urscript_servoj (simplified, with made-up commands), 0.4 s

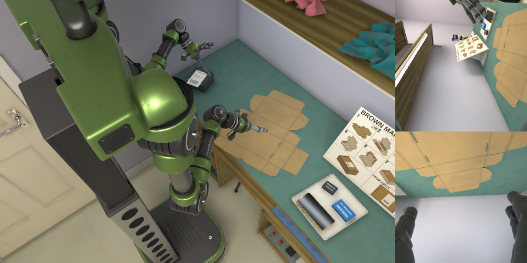R joints -38 -8 104 -52 -79 -46, 511 -34 1001, 67 22 -71, -25 97 6, 126, tips 0 -75 146, 12 74 147, -12 74 147. L joints 33 17 81 42 -109 -99, 545 287 1103, 24 -96 -14, -3 14 -99, 126, tips 0 102 128, 12 -101 129, -12 -101 129. Torso joints 796. Base. Camera -48 -636 2121, 25 52 -82, 82 -57 -11
right: servoj([-0.6672, -0.1339, 1.8212, -0.9101, -1.3867, -0.8052])
right: rq_move(0)
right: set_thumb([0.000, -0.075, 0.146])
right: set_index([0.012, 0.074, 0.147])
right: set_middle([-0.012, 0.074, 0.147])
left: servoj([0.5806, 0.3019, 1.4213, 0.7333, -1.9033, -1.7254])
left: rq_move(0)
left: set_thumb([0.000, 0.102, 0.128])
left: set_index([0.012, -0.101, 0.129])
left: set_middle([-0.012, -0.101, 0.129])
set_torso([0.796])
set_base([0.000, 0.000, 0.0000])

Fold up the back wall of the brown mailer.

right: servoj([-0.6660, -0.1337, 1.8140, -0.9102, -1.3821, -0.8001])
left: servoj([0.5803, 0.3050, 1.4098, 0.7321, -1.8989, -1.7291])
left: set_thumb([0.000, 0.103, 0.126])
left: set_index([0.012, -0.103, 0.128])
left: set_middle([-0.012, -0.103, 0.128])
set_torso([0.770])
set_base([0.000, 0.000, 0.0001])
